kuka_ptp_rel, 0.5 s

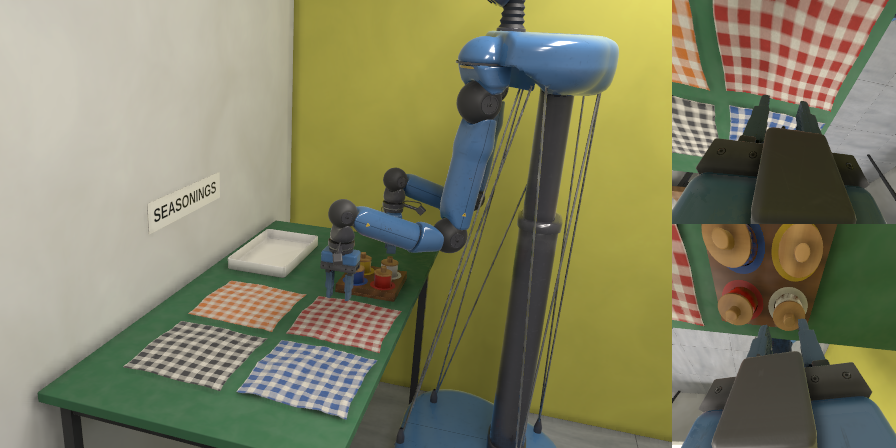R joints -45 -1 113 0 -112 27, 321 25 927, 0 1 -100, 31 -95 -1, 40. L joints 34 1 109 0 -111 -124, 376 417 922, 1 0 -100, -100 0 -1, 40. Torso joints 764. Base. Camera -34 1864 1614, 27 -91 -31, -95 -29 4

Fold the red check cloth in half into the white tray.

R: PTP_REL {A1 -0.76, A2 1.68, A3 -1.78, A4 0.02, A5 -0.05, A6 -18.78}
R: GRIP(44.1)
